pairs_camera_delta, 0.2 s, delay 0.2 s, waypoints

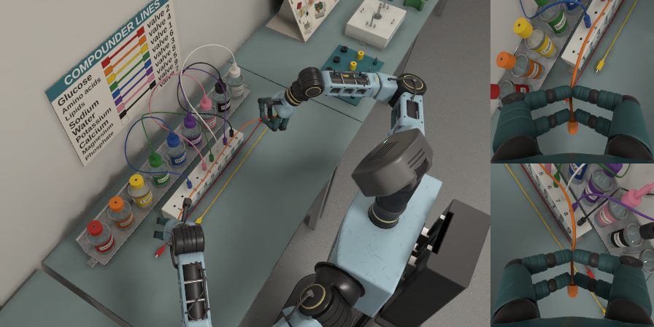R 61 -138 1468, -59 44 68, -40 -89 23, 0, tips 19 -6 108, 19 7 108, -19 9 108, -19 -8 109. L -190 179 1246, -27 2 96, 95 19 26, 0, tips 19 6 109, 19 -7 109, -19 -9 109, -19 9 109. Base. Camera 1281, 1 -56 -83

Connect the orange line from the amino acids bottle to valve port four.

R: position x=-50 y=+2 z=-50 rotation rx=-3.5 ry=-6.8 rz=+17.9 thumb thumb_x=+0 thumb_y=+5 thumb_z=-4 index index_x=+0 index_y=-8 index_z=-6 middle middle_x=+0 middle_y=-9 middle_z=-7 ring ring_x=+0 ring_y=+9 ring_z=-7 | L: position x=-30 y=-36 z=-36 rotation rx=+15.2 ry=-9.4 rz=-7.3 thumb thumb_x=+0 thumb_y=-5 thumb_z=-3 index index_x=+0 index_y=+8 index_z=-5 middle middle_x=+0 middle_y=+7 middle_z=-5 ring ring_x=+0 ring_y=-7 ring_z=-5 | base forward=+0 left=+0 turn_left=+0.0
